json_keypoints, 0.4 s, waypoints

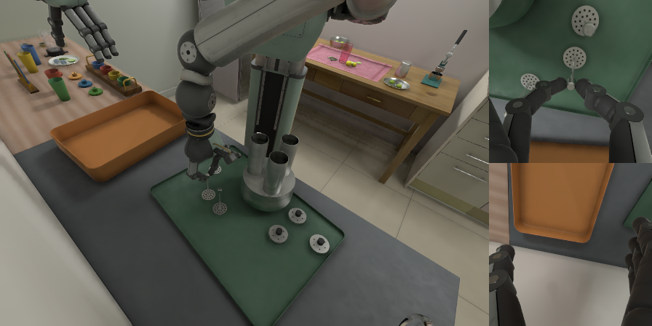R 436 -389 337, 0 0 -100, 0 100 0, 126, tips 0 -75 145, 23 74 147, 0 74 147, -23 74 147. L 495 -24 100, -7 2 -100, 94 -34 -7, 9, tips 0 15 145, 23 -101 130, 0 -12 147, -23 -102 129. Base. Camera 852 188 560, -67 -21 -71, -36 93 7
{"right": {"points": [436.2, -389.0, 457.0, 435.9, -461.8, 336.8, 435.9, -315.7, 337.1], "thumb": [0.0, -75.3, 145.1], "index": [23.0, 73.6, 146.7], "middle": [0.0, 73.6, 146.7], "ring": [-23.0, 73.6, 146.7]}, "left": {"points": [503.3, -26.2, 219.6, 508.5, -28.8, 98.9, 481.6, -19.1, 100.9], "thumb": [0.0, 14.7, 144.9], "index": [23.0, -101.4, 130.4], "middle": [0.0, -11.6, 147.2], "ring": [-23.0, -102.5, 129.4]}, "base": [0.0, 0.0, 0.000]}

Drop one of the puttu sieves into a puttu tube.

{"right": {"points": [436.0, -389.1, 457.1, 435.8, -461.8, 336.9, 435.8, -315.7, 337.3]}, "left": {"points": [503.3, -26.3, 262.3, 504.4, -27.3, 141.9, 485.6, -20.6, 143.4], "thumb": [0.0, 7.9, 141.9], "index": [23.0, -94.2, 136.5], "middle": [0.0, 2.6, 140.5], "ring": [-23.0, -95.5, 135.4]}, "base": [0.0, 0.1, 0.000]}
